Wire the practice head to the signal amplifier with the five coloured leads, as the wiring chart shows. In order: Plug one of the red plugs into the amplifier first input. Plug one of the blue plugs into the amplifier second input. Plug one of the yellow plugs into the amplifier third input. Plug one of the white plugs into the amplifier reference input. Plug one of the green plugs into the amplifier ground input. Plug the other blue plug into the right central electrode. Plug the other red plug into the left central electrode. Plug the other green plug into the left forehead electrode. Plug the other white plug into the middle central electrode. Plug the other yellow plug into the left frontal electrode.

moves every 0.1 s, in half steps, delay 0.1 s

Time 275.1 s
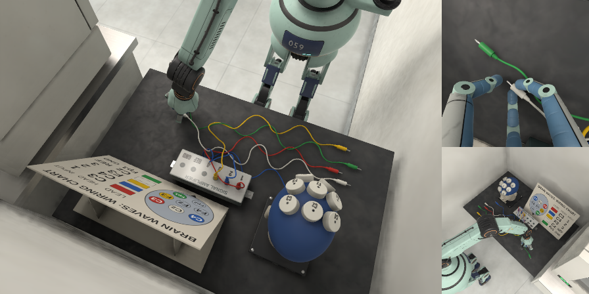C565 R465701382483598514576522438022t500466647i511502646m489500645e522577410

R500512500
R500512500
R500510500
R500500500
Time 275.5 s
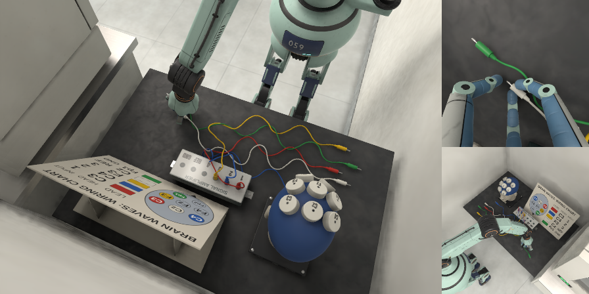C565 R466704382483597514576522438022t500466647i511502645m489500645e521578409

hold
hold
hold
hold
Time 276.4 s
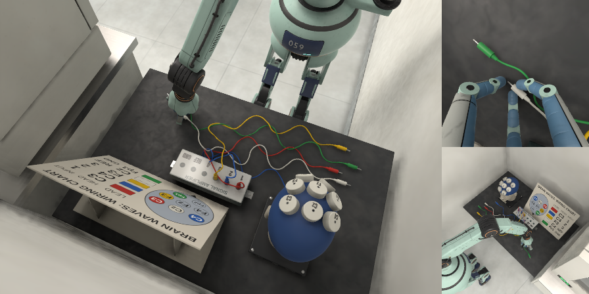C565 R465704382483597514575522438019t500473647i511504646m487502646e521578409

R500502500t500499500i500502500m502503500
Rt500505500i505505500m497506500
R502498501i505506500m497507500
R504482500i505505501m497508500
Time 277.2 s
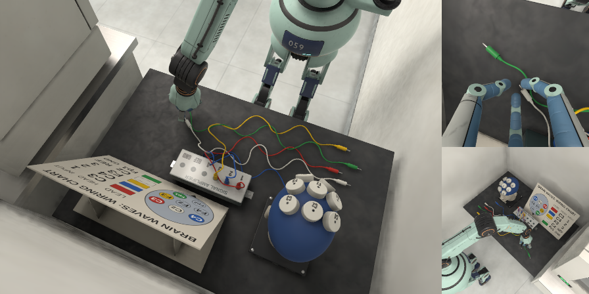C565 R468695382482597514576522439022t500482647i517510647m484510646e524572411

R513468501
R506484500
hold
hold
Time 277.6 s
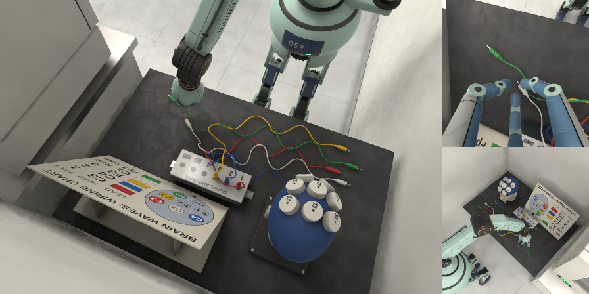C565 R470690382482597514576523440020t500482647i516509646m485509646e527567412

R506502485506506507500
R516502470513514511500
R521504461518520515500
R520506458523524519500
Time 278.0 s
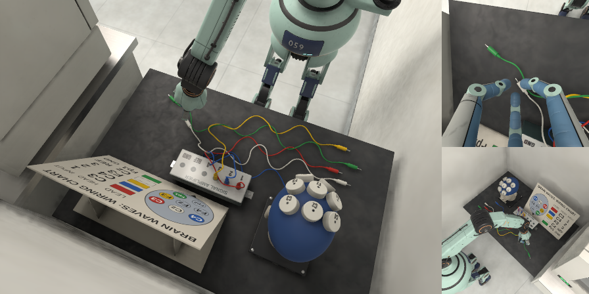C565 R471690379479596520572529437020t500482647i516509646m485509646e529569409

R521510457527528523500
R523512457529532524500
R522512459526530523500
R519512462523524519500
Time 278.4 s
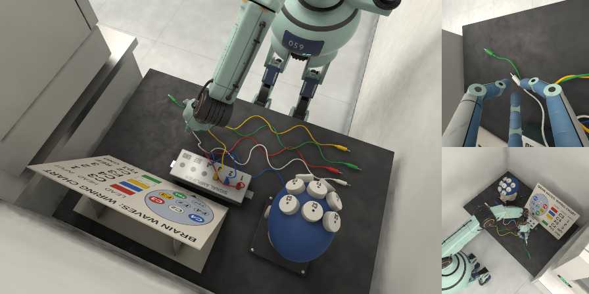C565 R476691371471586543552551432020t500483647i516509646m485509646e533582397

R517512468518518515500
R514512475513514511500
R508508484
hold
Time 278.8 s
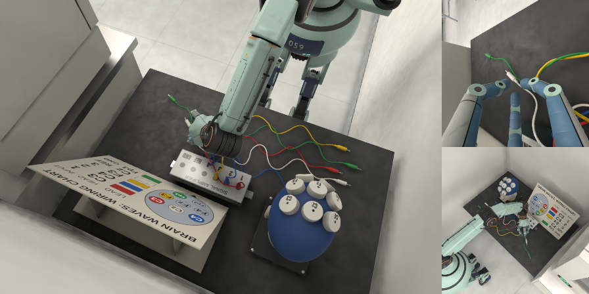C565 R479693364469575559534566433020t500483647i516509646m485509646e536598389

R500500500502500501500
hold
R500500500
R499500502500498500500
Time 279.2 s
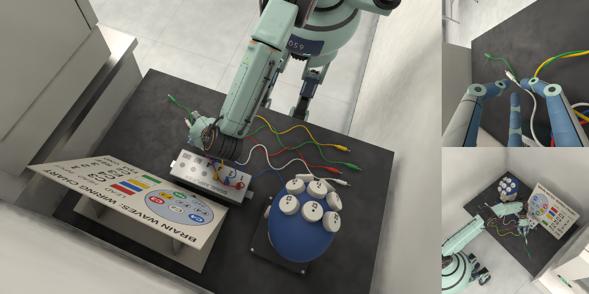C565 R480693363469574560534567434020t500483647i516509646m485509646e536600388

R489508511502490501500
R478516517503482503500
R475522520505478504500
R479524522505476504500
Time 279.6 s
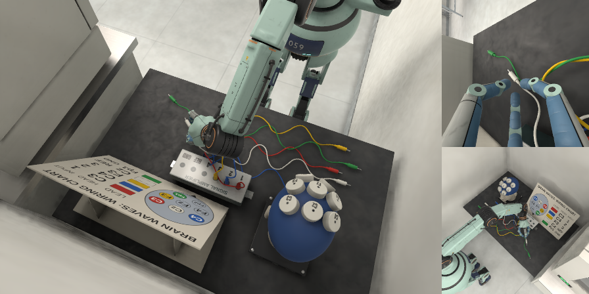C565 R476696366463573558539569438020t500483647i516509646m485509646e536599389

R485530518505478504500
R489532513504484501500
R493530506502492501500
R497522503
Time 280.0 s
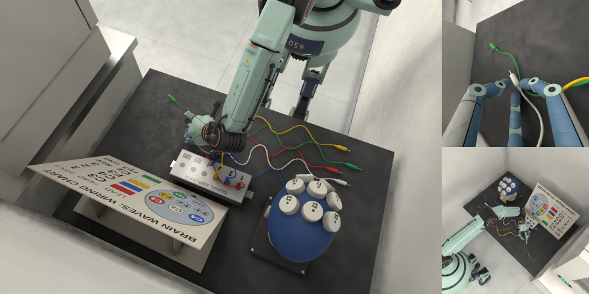C565 R473702369454570555545571447020t500483647i516509646m485509646e536599389

R500512500
Rm499502501
Ri500504501
Ri500505502m499504502
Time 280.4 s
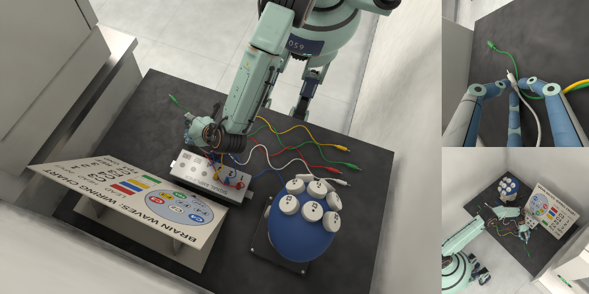C565 R473703369453570554545571447017t500483647i515505645m485506646e535601389

Ri488497499m511496499
Ri485496495m516495494
Ri487496495m514495494
R500502500i493501498m509500496
Ri492502498m509500496
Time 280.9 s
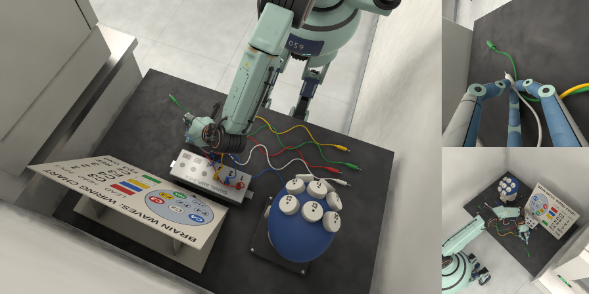C565 R473704369454570554545571447008t500482647i509502645m492502645e535601389

Rm509501496
Ri493502498
hold
hold
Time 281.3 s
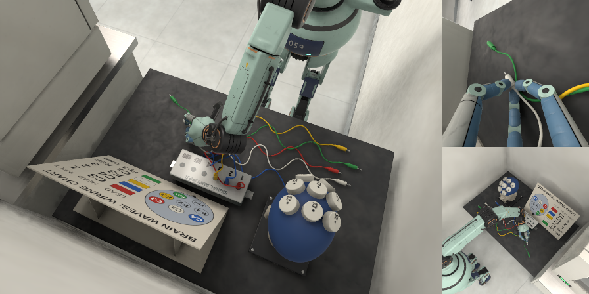C565 R473704369454570554545571447008t500482647i509502645m492503645e535601389

hold
Ri485496491m514495491
Rm515494491
Rm515495491
hold
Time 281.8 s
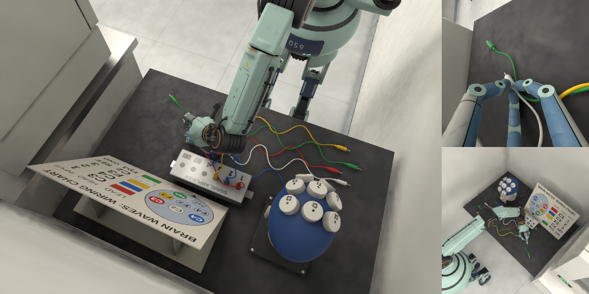C565 R473704369454570554545571447008t500482647i509501645m492502644e535601389

Ri485498492m514497492
hold
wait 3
Ri508509503m491509503
Ri509511503m490511504
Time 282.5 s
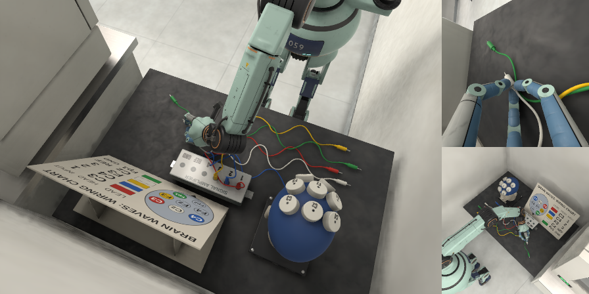C565 R473704369454570554545571447008t500482647i509501644m492501644e535601389

Ri510511503m489511503
R503500499i509511503m491510503
R508490495502500501500i508510503m492509503
R514478490505500504500m494509503
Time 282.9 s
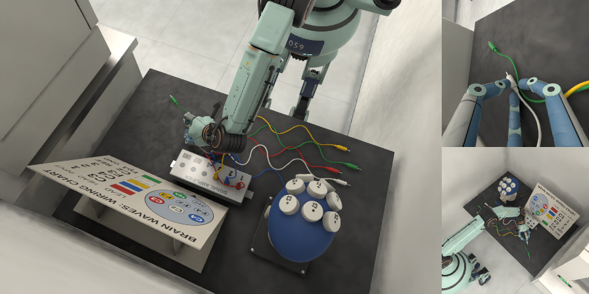C565 R473703369453570554545572447020t500482647i516508646m484508646e535600389

R525468484506498507500i504506502
R534466479506498507500i498498500m502498500
R533472481507500505500i496495499m505495499
R525482484506500502500i495494499m505494499
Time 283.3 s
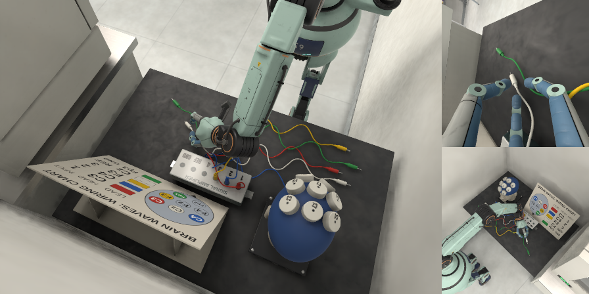C565 R479697366450566557543576450028t500482647i519514648m480514648e540598387

R514490490i497496499m503496499
hold
Rm501499499
hold
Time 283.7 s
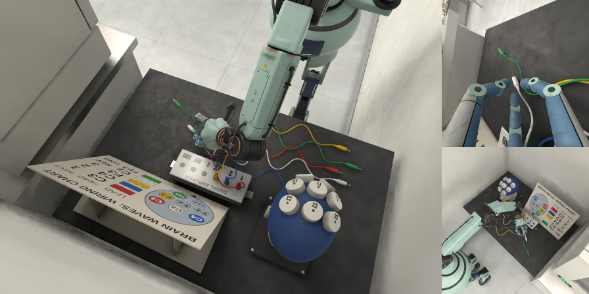C565 R481695364450564558542577452020t500482647i516509647m484509647e542597386

hold
hold
hold
hold
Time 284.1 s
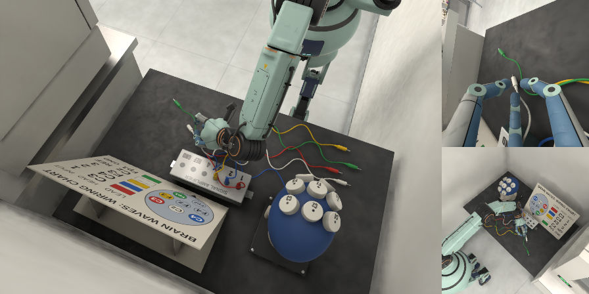C565 R481695364450564558542577452020t500482647i516509647m485509646e542597386

R498494499491504495500
R498486499483508489500
R496480500475510482500
R494480500468512477500
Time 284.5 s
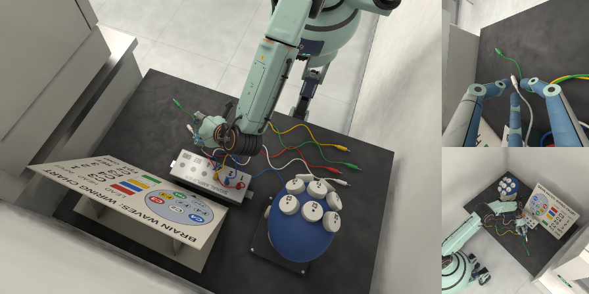C565 R481693364456571554544570444020t500482647i516509647m485509646e541594387

R494482498467514475500
R494484498471514476500
R493486497475512482500
R493488497482508487500
